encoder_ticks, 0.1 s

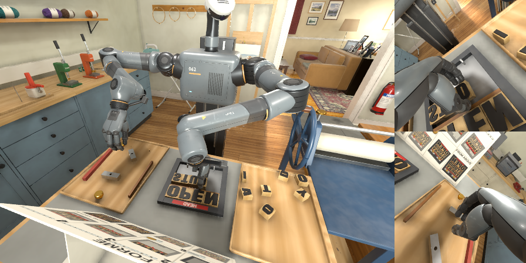R joints 37 93 -47 139 50 -59 66, 505 -232 112, -1 0 -100, 100 9 -1, 18, tips 17 29 124, 25 64 124, 6 64 124, -13 40 67. L joints 81 45 -82 91 117 -92 -116, 509 99 35, 13 2 -99, 99 7 13, 46, tips 17 -15 124, 26 -78 124, 6 -78 124, -13 -41 59. Torso joints 649. Base. Camera 945 201 538, -80 -23 -55, -29 96 2
2466,3101,1513,3632,2622,1376,2796,18,17,29,124,25,64,124,6,64,124,-13,40,67,2974,2562,1111,3083,3376,1001,723,46,17,-15,124,26,-78,124,6,-78,124,-13,-41,59,649,0,0,2048

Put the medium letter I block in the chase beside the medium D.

2467,3102,1513,3633,2622,1376,2796,18,17,30,124,25,64,124,6,64,124,-13,40,67,2990,2576,1116,3095,3392,991,728,47,17,-15,124,26,-77,124,6,-79,124,-13,-40,65,648,0,0,2048
